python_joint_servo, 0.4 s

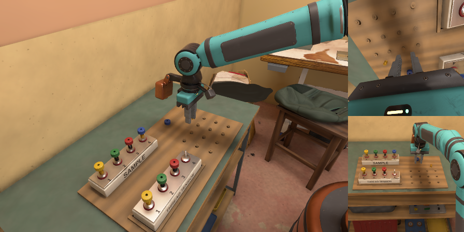R joints 6 16 96 0 69 10, 792 -74 814, 0 1 -100, 28 96 1, 25. Camera 646 530 1279, 27 -76 -59, -95 -30 -4
arm.servo_j([0.103, 0.276, 1.669, 0.008, 1.197, 0.179])
arm.gripper.move(0.025)

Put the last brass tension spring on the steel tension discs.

arm.servo_j([0.227, 0.338, 1.642, 0.002, 1.160, 0.058])
